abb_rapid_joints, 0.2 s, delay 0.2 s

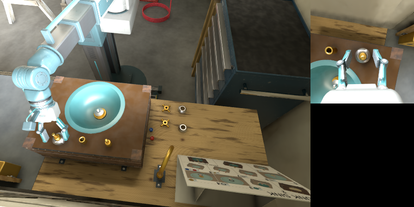R joints 96 95 117 117 9 -66 160, 1 -800 204, 10 -49 -86, -98 -21 1, 59. Torso joints 632. Camera 362 -970 823, -3 49 -87, 99 11 3
MoveAbsJ [95.9,94.8,116.9,117.3,9.5,-66.1,160.2], vmax, fine, tool0;
g_MoveTo 58.6;
Set_torso [632.5];

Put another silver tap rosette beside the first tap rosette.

MoveAbsJ [91.6,100.5,112.2,112.6,9.2,-72.5,161.0], vmax, fine, tool0;
g_MoveTo 64.1;
